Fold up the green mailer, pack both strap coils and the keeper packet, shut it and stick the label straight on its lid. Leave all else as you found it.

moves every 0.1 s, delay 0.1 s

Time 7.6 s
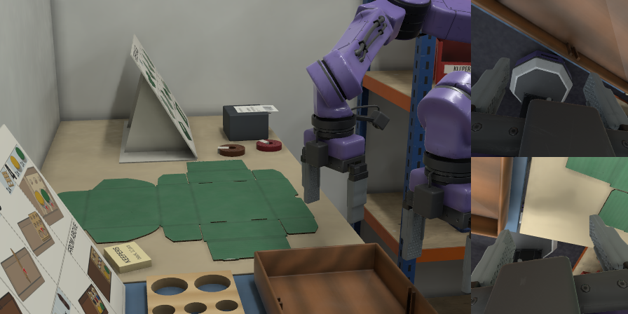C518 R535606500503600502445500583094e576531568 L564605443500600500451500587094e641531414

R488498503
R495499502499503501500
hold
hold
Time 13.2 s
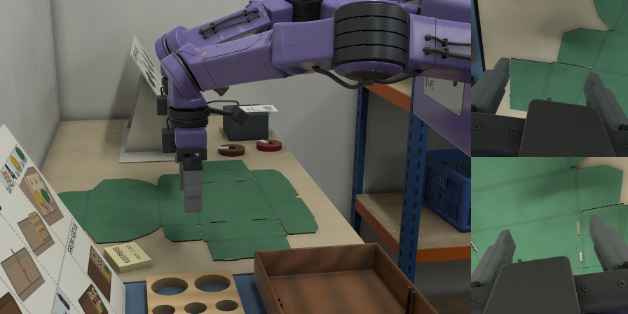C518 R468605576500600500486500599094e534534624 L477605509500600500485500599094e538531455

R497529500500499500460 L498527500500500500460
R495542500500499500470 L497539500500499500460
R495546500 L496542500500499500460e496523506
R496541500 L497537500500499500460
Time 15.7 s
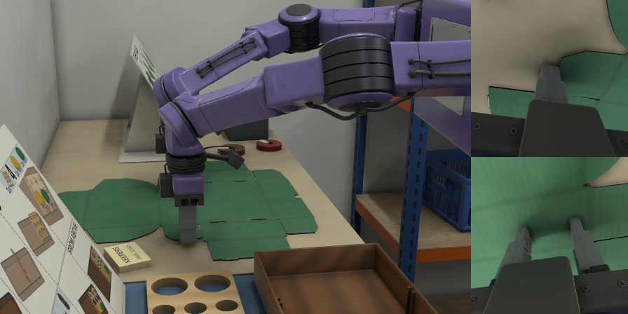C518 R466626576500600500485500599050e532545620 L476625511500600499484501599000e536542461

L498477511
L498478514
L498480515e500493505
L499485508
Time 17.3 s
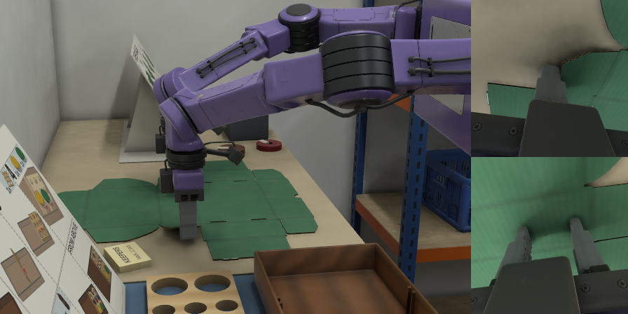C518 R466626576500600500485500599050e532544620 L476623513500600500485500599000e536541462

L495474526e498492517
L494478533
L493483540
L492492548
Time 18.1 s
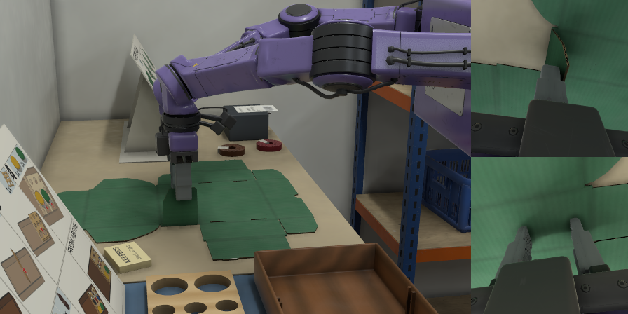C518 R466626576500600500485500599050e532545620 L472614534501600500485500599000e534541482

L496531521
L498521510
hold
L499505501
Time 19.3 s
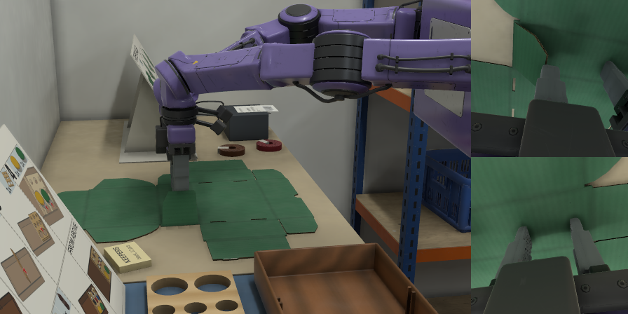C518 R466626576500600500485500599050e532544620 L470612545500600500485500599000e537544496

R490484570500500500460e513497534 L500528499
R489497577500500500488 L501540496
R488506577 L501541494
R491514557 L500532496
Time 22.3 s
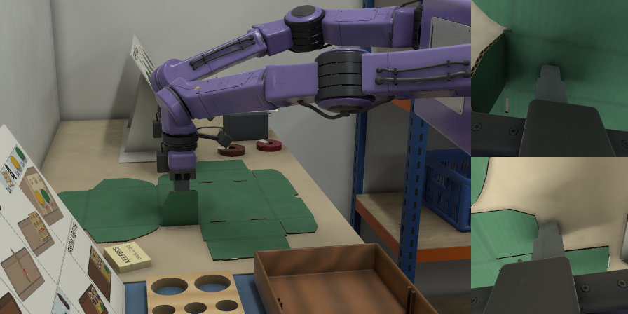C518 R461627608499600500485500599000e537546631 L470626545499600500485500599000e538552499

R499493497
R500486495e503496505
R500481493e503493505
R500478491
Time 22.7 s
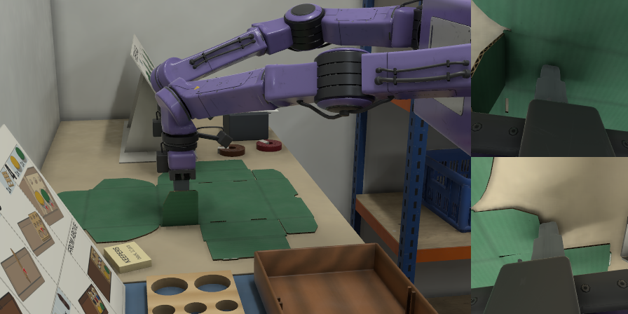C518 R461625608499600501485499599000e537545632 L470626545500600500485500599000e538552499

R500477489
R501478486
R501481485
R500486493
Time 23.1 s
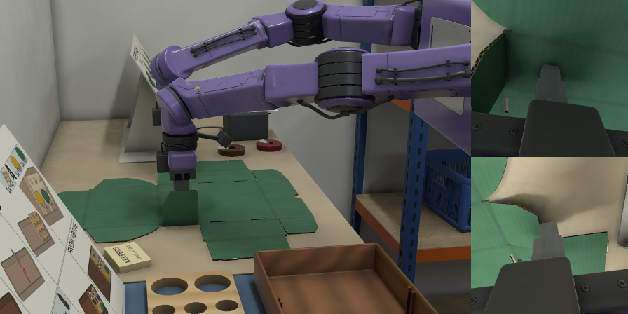C518 R461618605500600501485499599000e537542633 L470626545500600500485500599000e538552499

R498494503
R496508513
R495520520
R496533517
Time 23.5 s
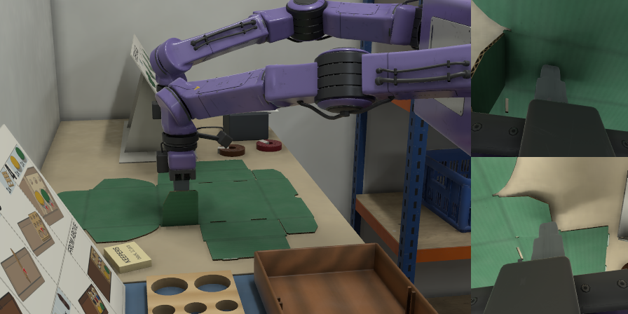C518 R461615605500600500485500599000e537540633 L470626545500600500485500599000e538552499

R497537510e498520496
R499530500e499516496
R500517493
R501501490
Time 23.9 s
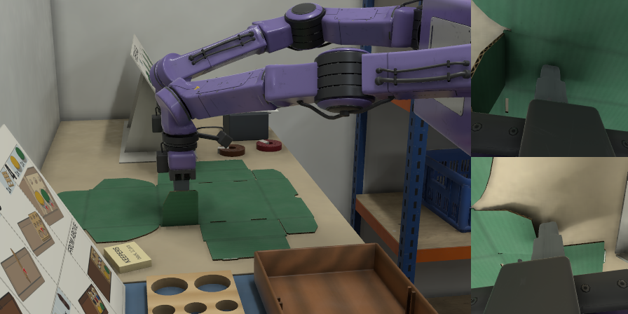C518 R460625609500600500485500599000e537546632 L470626545500600500485500599000e538552499

R501489491
R501481490
R501477486
R502475480
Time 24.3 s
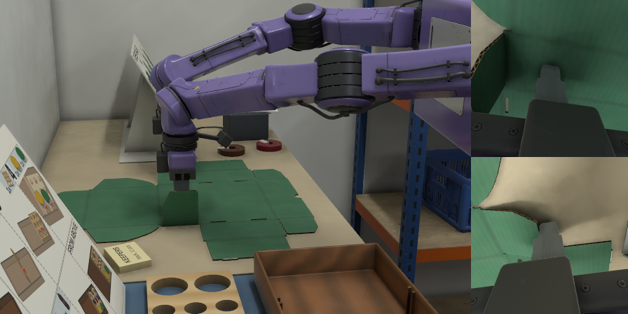C518 R461623606499600500485500599000e537544632 L470626545500600500485500599000e538552499

R503475474
R504478467e498488494
R505483461e496491490
R506492453e493495484
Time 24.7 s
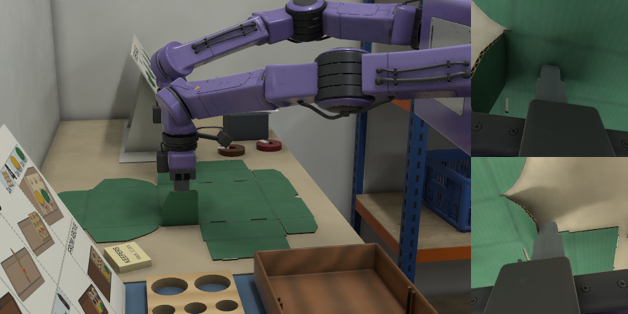C518 R462615600499600500485500599000e537540631 L470626545500600500485500599000e538552499

R507502447e491500479
R507516449
R506528455
R504533468
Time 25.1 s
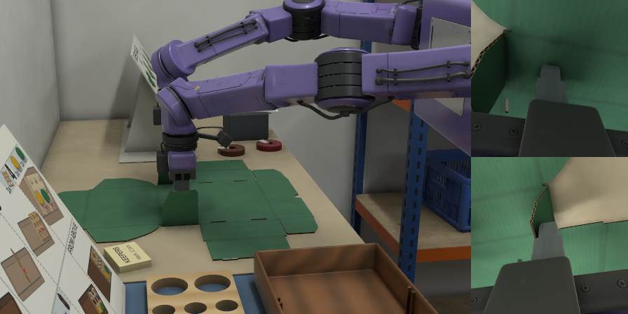C518 R464614585499600500485500599000e534539626 L470626545500600500485500599000e538552499

R502531480
R500522490
hold
hold
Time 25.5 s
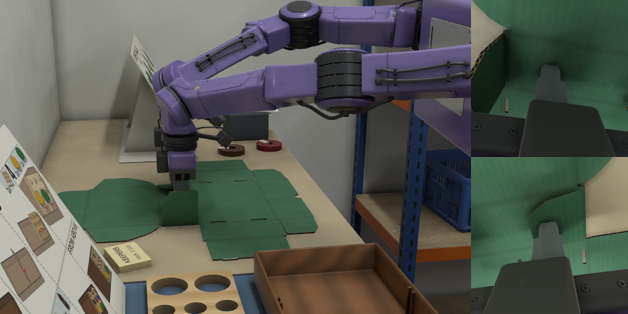C518 R465623576500600500485500599000e532543620 L470626545500600500485500599000e538552499

R499501499
R500491498
R500478496
R500464494e502482504
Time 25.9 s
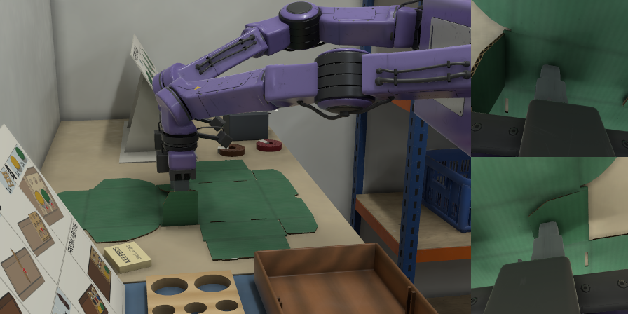C518 R465624576500600500485500599000e532543620 L470626545500600500485500599000e538552499

R500457491e502482503 L502504500
R500466492e501486501 L510491502
R500479493 L521477503e488471463
Re500495498 L536471506e488462454
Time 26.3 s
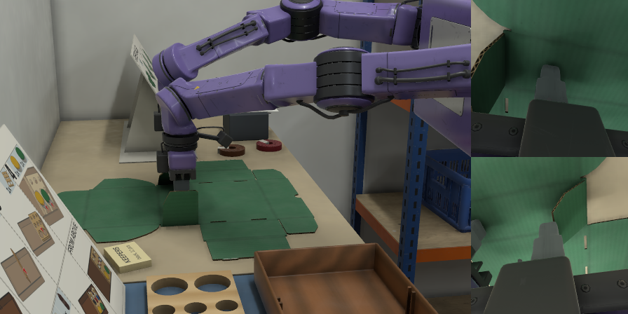C518 R466612574499600500485500599000e533538621 L471626545500600500485500599000e538551498

R501495497 L550474508500501500500e492462455
L561484510500513500500e495469462
R502500499500500500540 L566493511500528499500e498478468
R517510496500500500540 L568497511500544499500e499486473
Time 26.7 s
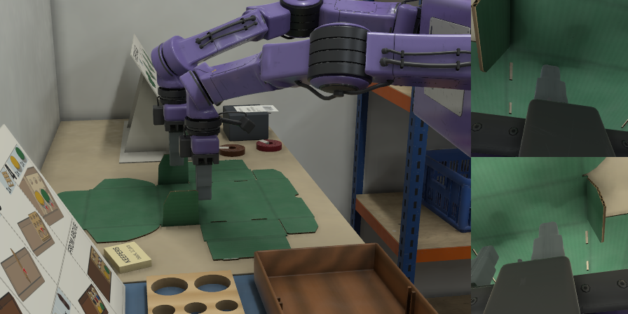C518 R466610573500600500485500599000e533536620 L483619547499600500487500599000e535540484

R536522490500500500540 L568499511500553499500e500492477
R545534487500500500540 L568499512500558499500e500497483
R542541486500500500535 L568500514500560499500e500502489
R529538490 L567502518500560499500e500506497
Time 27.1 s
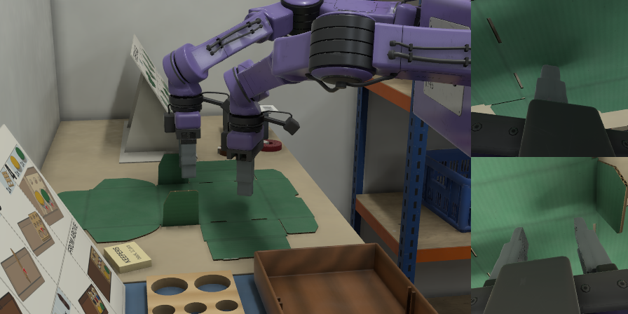C518 R473615570499600500485500599074e534536624 L504618551499600500536500593000e534536477

R516530494 L564505522500560500500e499512508
R506521497 L561508526499560500500e499515516
R502514499 L559510529500559500500e499518522
R501509500 L546515524500545500500
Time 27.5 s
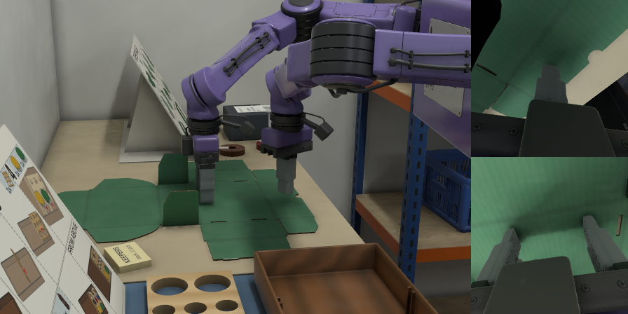C518 R480625568500600501485499599080e534540625 L524619557500600500585500553000e534539477

L528520515500528500500
R501506500 L511518506
hold
hold
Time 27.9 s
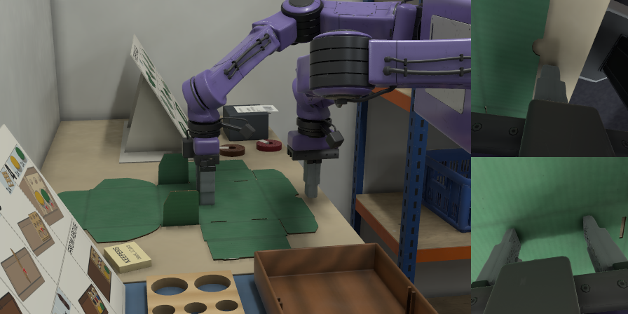C518 R480626568499600500485500599080e534540624 L535624563499600500599501516000e534544483

L500502500
hold
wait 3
L498500500
hold
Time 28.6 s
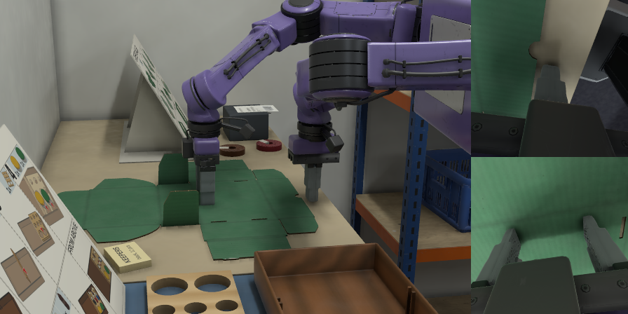C518 R480626568499600500485500599080e534540624 L536626563499600500599501515000e534545483

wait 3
L500500500
hold
L499504499
L497507499
L493507498
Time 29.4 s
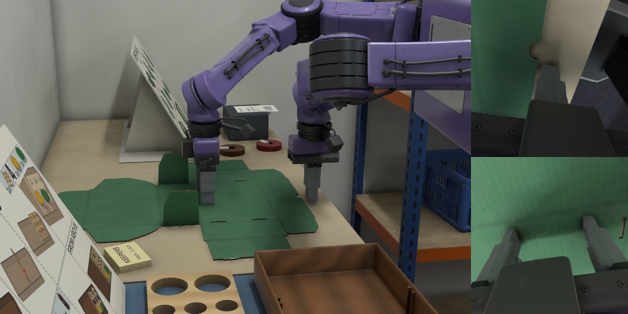C518 R480626568499600500485500599080e534540624 L535626563499600500599501515000e534545483

L490505498
L490503499
L492501499e500505497
L494497500e500503497
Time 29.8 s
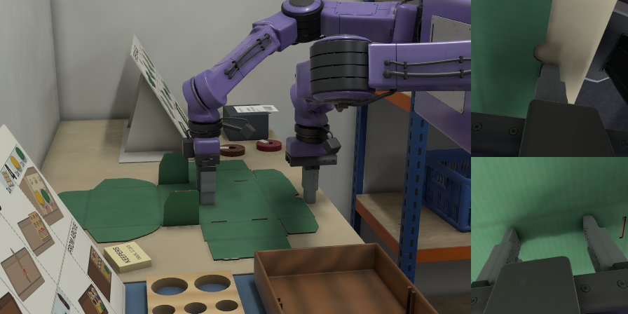C518 R481626568499600500485500599080e534540624 L534627562500600500599500515000e534545483

L494492500e499498497
L493485499
L492480499
L489476499
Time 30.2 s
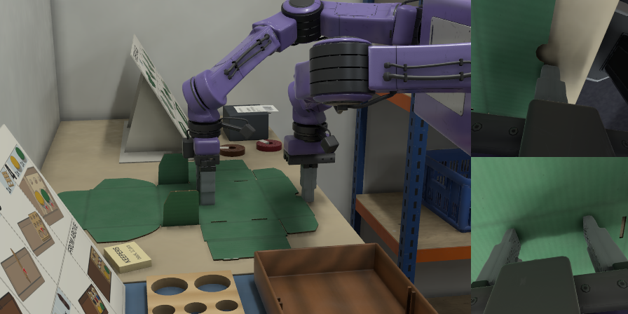C518 R481626568499600500485500599080e534540625 L533625562500600500599500515000e534545482

L488476499
L485477498
L483479498
L489484497e500492493
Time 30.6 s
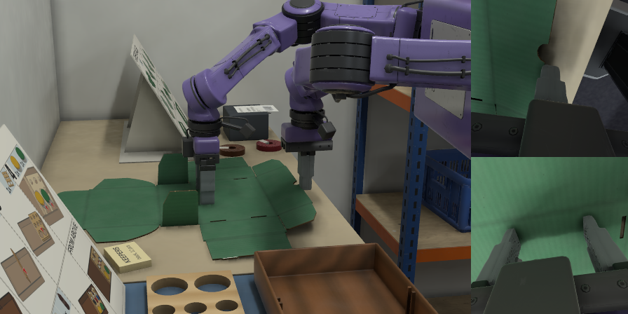C518 R480625568499600500485500599080e534541625 L532618562501600500599499515000e534541481

L500492496e500495494
L513506490e499503490
L522521484
L520532476
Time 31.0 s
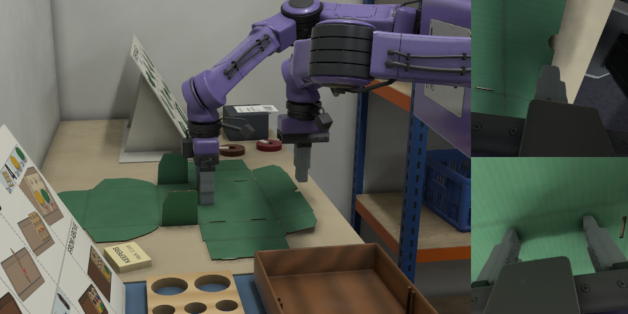C518 R480626568499600500485500599080e534540625 L531615561500600500599500515000e534539479

L514537472
L503529476
L495516485
L491500493e500502492
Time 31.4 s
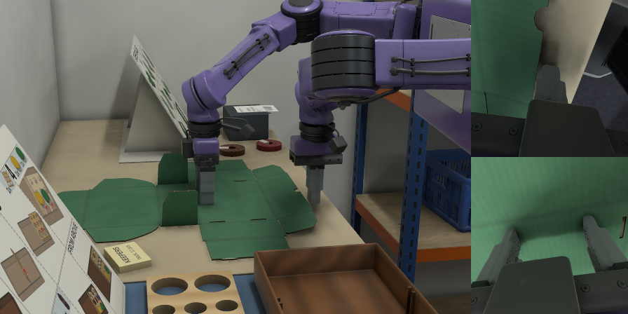C518 R480626568499600500485500599080e534540624 L536625553499600500599501516000e534543474

L491488497e500498493
Re500502500 L489480498e501492494
L485475498e501486493
L479473497e501485493
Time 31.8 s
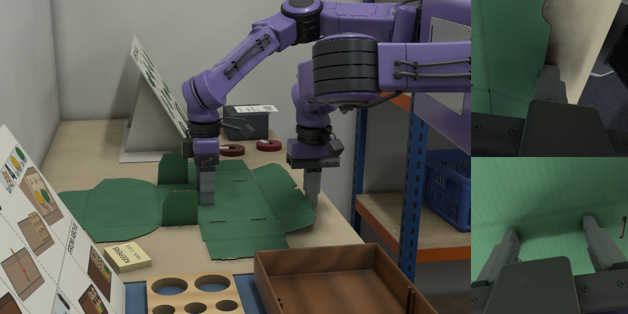C518 R480626568499600500485500599080e534540624 L534623551500600500599500515000e534543471

L472473496e501488494
L464475495e501491494
L457481494
L451490493
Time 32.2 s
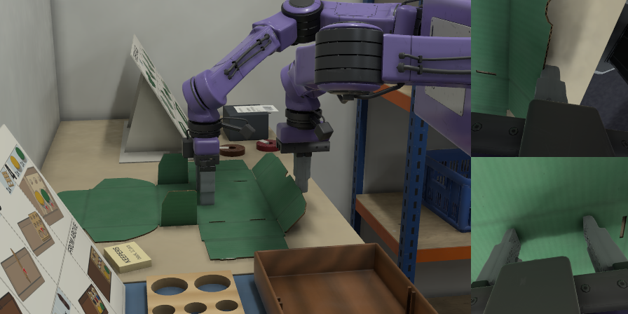C518 R480626568499600500485500599080e534540625 L528615550500600500599500515000e535539469

L449500493
L451511493e499514503
L458518493
L470517495
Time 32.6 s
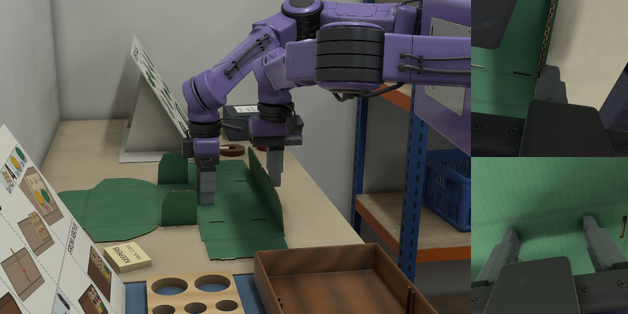C518 R480626568499600500485500599080e534540625 L514613548500600500599500515000e535539469

L483508496
L496483496
L506459494e502476490
L525453486e505470477
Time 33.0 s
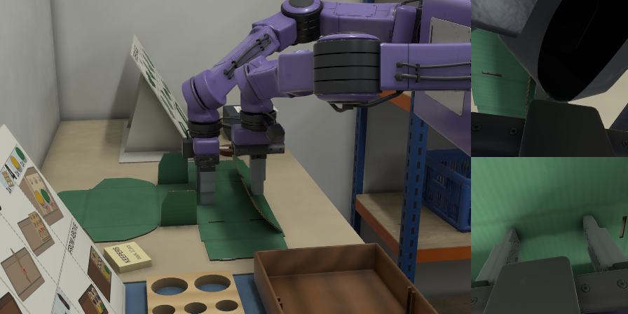C518 R480626568499600500485500599080e534540624 L507615547500600500599500515000e534542470

L543462477500500500540e509471464
L560479469500500500540e512477457
L568491464500500499540e514483457
L570502462499500499540e515488458
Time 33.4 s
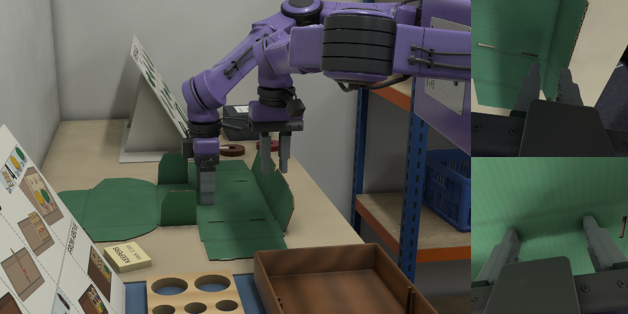C518 R480626568499600500485500599080e534540624 L517603541499600501599501515039e537533461

L566513462499500499531e514498463
L547533467e510511470
L524549475e505526479
L494545485e501526489
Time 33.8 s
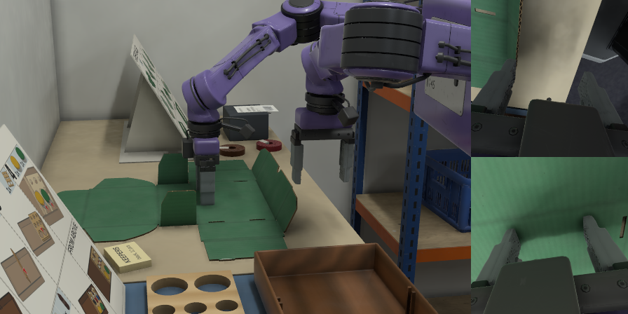C518 R480626568499600500485500599080e534540625 L537606530499600500599501516080e541531448

L472529495e498520500
L463512506e495510509
L463504515e492507518
L465502524
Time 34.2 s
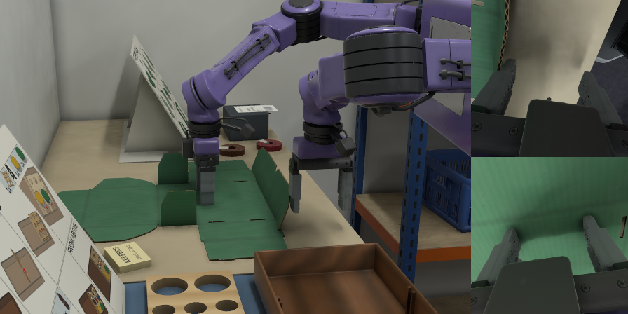C518 R480626568499600500485500599080e534540625 L533617527499600500599501516079e541538447

L465503531
L468504536
L474504538e489509537
R500506502 L481503537
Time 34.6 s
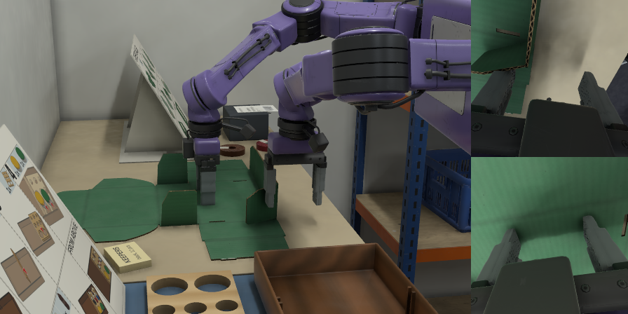C518 R481626567499600500485500599080e534540624 L522616534499600500599501516080e538539455

R500506501 L485503534
R498501500500500500500 L498501500500500499500
hold
L499500501
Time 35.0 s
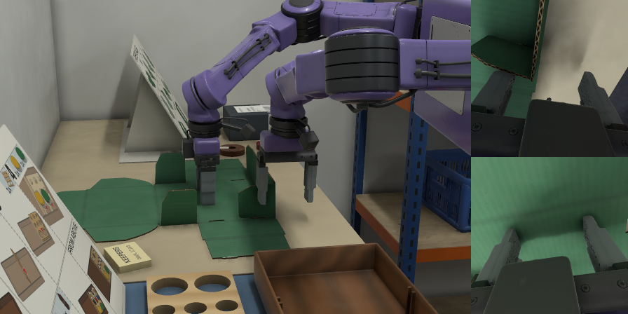C518 R481626568500600500485500599080e534540625 L520617537499600500599501516080e537540458

hold
hold
hold
L502498503
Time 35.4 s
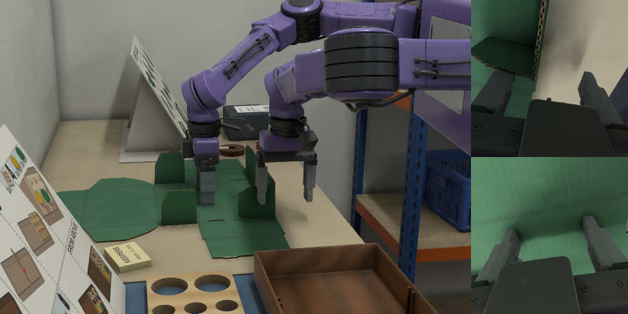C518 R480626568500600500485500599080e534540624 L520617537499600500599501517080e537539458

L504496506500500499500
L505494509
L504493510
L502493512
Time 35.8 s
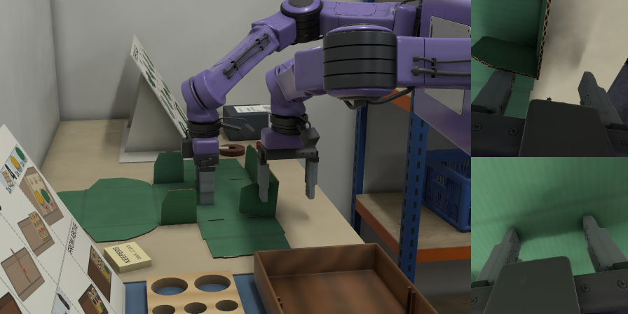C518 R480626568499600500485500599080e534540624 L521615539500600499599500517079e536539459

L499495513
L495498516
L492502518e497505516
L487506519e497510517
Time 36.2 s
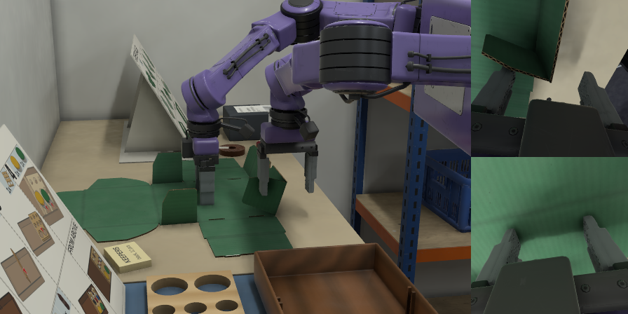C518 R480626568499600500485500599080e534540624 L521614543500600499599500517080e536537463

L483508517
L482509513
L484508508501500500460
L489506503
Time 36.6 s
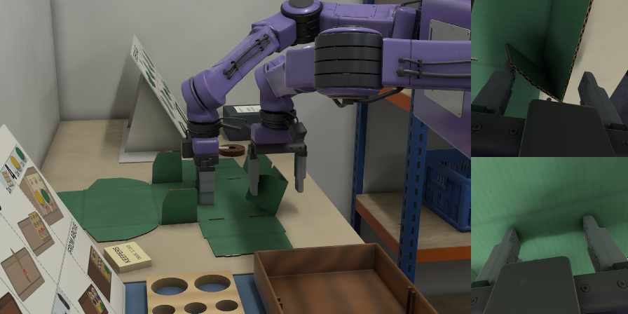C518 R480626568499600500485500599080e534540625 L516616548500600499599500517078e535540468

L493503501501500500460
R500501500 L496503500500500500468
L498501500
hold
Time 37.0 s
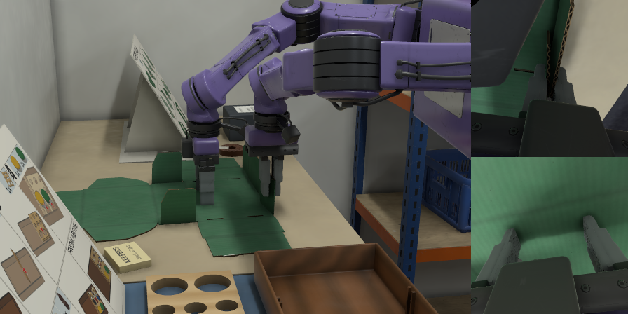C518 R480626568499600500485500599080e534540625 L514617548500600500599500517012e535542470

hold
L500501500500501500495
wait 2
R501488501
R503476502 L500501499
R508469506 L503501494500502500500
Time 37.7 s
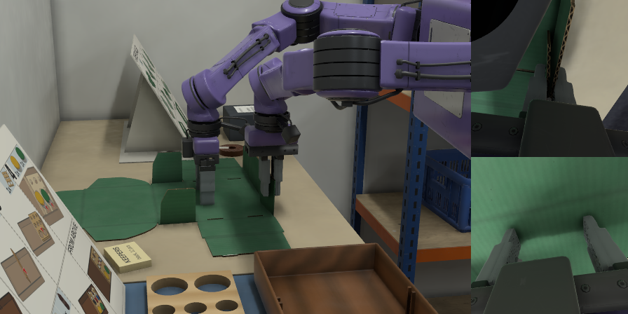C518 R480625568499600500485500599080e534540625 L513617548500600500598500518012e535541470

R513471508 L507501489500503500500
R512481507 L511501484500503500500
L512500482500503500500
L509500486500502499504
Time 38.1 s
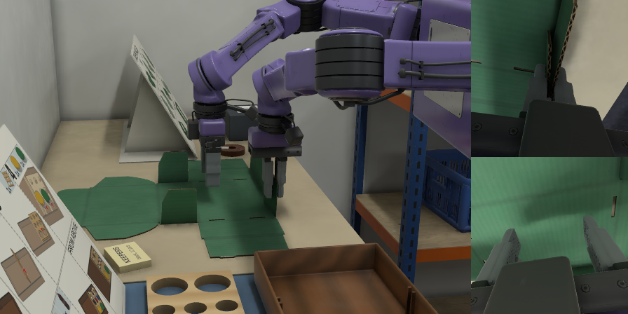C518 R484616570499600500485500599080e536534629 L515617545499600500599501515012e535541467

hold
R500500501
hold
hold
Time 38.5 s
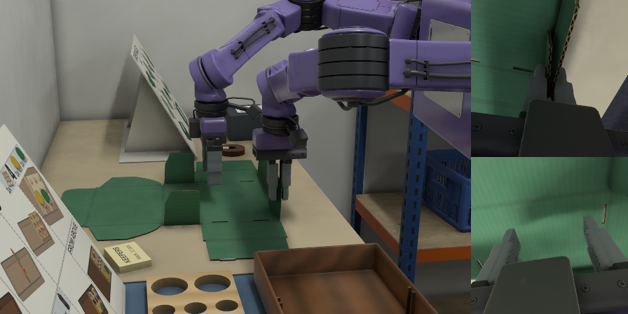C518 R484616570499600500485500599080e537534630 L517617542500600500599500513012e535540463

hold
L500500499500500500500
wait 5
R501499499 L501500500
hold
hold
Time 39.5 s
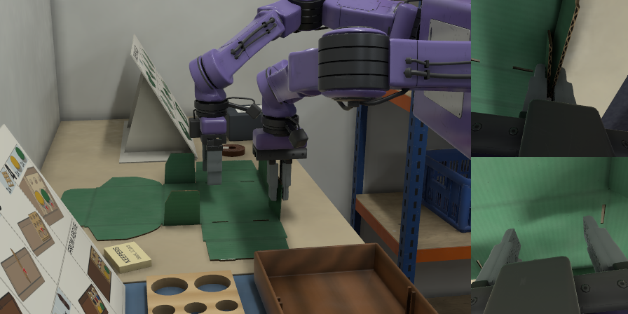C518 R484616570499600500485500599080e537533630 L517617542500600500599500513012e536540463

hold
hold
L495500506500500500540
R501500501 L491500512500500500540e498505511
R503500503e502503505 L490500518500500500540e497506518
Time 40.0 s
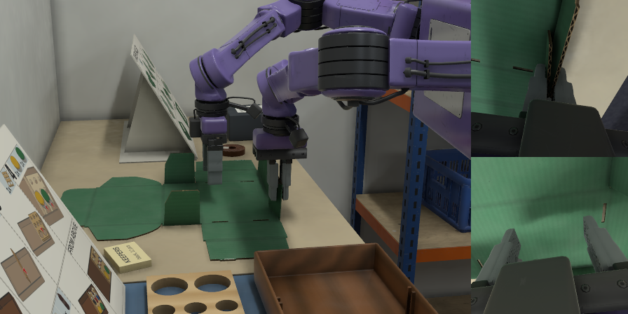C518 R484616570499600500485500599080e537533630 L517617543500600500599500513026e535540464

R505497509500498500500 L494501523501500500540e497508520
R511480519500486500500 L496501535508502501540
R517462530500473500500 L497502548515503502514
R528455541500462500500e533488548 L497504558521503503500e498525515
